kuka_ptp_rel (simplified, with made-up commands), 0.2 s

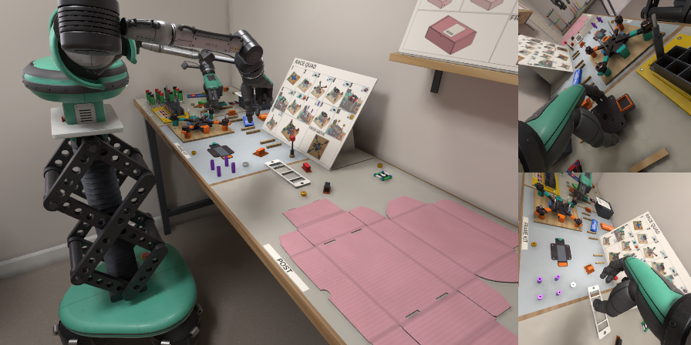R joints 37 109 -40 116 129 -49 -49, 387 -366 186, 1 0 -100, 65 76 1, 44, tips 15 17 124, 23 76 126, 6 76 125, -10 40 66, -21 39 60. L joints 74 54 -85 70 122 -72 -90, 505 267 30, 0 -2 -100, 10 100 -2, 71, tips 15 -4 124, 24 -90 125, 6 -90 125, -10 -43 56, -22 -42 51. Torso joints 298. Base. Camera -44 -1193 494, 42 78 -47, 88 -48 -1

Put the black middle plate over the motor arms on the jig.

R: PTP_REL {A1 0.22, A2 0.22, A3 0.10, A4 0.07, A5 0.23, A6 -0.17, A7 0.00}
R: GRIP(44.3)
L: PTP_REL {A1 2.95, A2 0.90, A3 -2.71, A4 1.34, A5 1.58, A6 0.14, A7 0.60}
L: GRIP(55.9)
SET_torso({t1 -1.9})
